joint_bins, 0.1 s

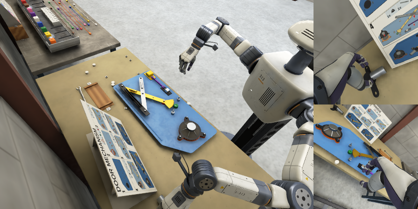R joints 126 88 -107 132 91 -68 22, 419 -300 165, 0 0 -100, 91 41 0, 26, tips 14 26 124, 24 67 125, 6 67 125, -10 40 66, -21 39 60. L joints 74 41 -60 73 44 -79 49, 719 344 78, 0 0 -100, -91 -41 0, 48, tips 15 -15 124, 24 -78 125, 6 -79 125, -10 -40 66, -22 -39 60. Torso joints 617. Base. Camera 838 439 826, -20 -60 -77, -97 25 6

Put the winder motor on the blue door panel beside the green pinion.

128 128 128 128 128 128 128 71 128 128 128 128 128 128 128 128 128 128 128 128 128 128 128 125 128 128 128 127 130 129 128 128 128 128 128 128 128 128 128 128 128 128 128 128 128 128 128 128 128 128
